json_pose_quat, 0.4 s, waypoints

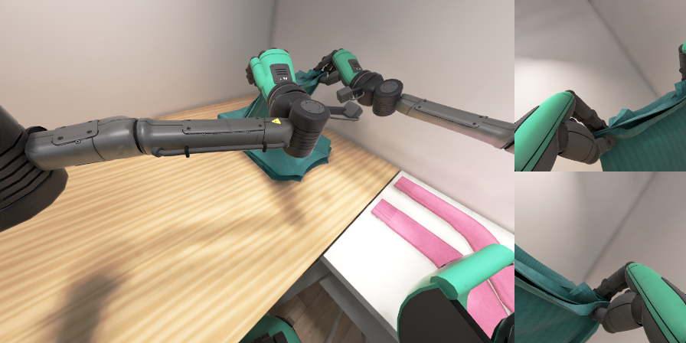R 679 -412 220, 83 9 -55, 55 2 84, 1, tips 17 38 124, 26 53 127, 7 54 129, -13 47 122, -27 49 109. L 586 -209 237, 84 -11 -54, -54 1 -84, 2, tips 21 -33 125, 21 -52 126, 5 -48 125, -12 -47 122, -28 -49 109. Base. Head -20 32. Camera 197 -31 379, 63 -29 -72, -33 -94 9
{"right": {"position": [0.679, -0.412, 0.220], "rotation": [0.311, 0.600, 0.644, 0.359], "gripper": 0.001, "thumb": [0.017, 0.038, 0.124], "index": [0.026, 0.053, 0.127], "middle": [0.007, 0.054, 0.129], "ring": [-0.013, 0.047, 0.122], "little": [-0.027, 0.049, 0.109]}, "left": {"position": [0.586, -0.209, 0.237], "rotation": [0.307, -0.597, 0.641, -0.372], "gripper": 0.002, "thumb": [0.021, -0.033, 0.125], "index": [0.021, -0.052, 0.126], "middle": [0.005, -0.048, 0.125], "ring": [-0.012, -0.047, 0.122], "little": [-0.028, -0.049, 0.109]}, "base": [0.000, 0.000, 0.000], "head": [-0.349, 0.558]}

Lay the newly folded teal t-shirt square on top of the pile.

{"right": {"position": [0.607, -0.445, 0.109], "rotation": [0.260, 0.607, 0.680, 0.320], "thumb": [0.019, 0.066, 0.111], "index": [0.019, 0.035, 0.118], "middle": [0.005, 0.039, 0.120]}, "left": {"position": [0.513, -0.242, 0.119], "rotation": [0.262, -0.634, 0.652, -0.323], "gripper": 0.000, "thumb": [0.019, -0.064, 0.111], "index": [0.019, -0.033, 0.118], "middle": [0.005, -0.040, 0.120]}}
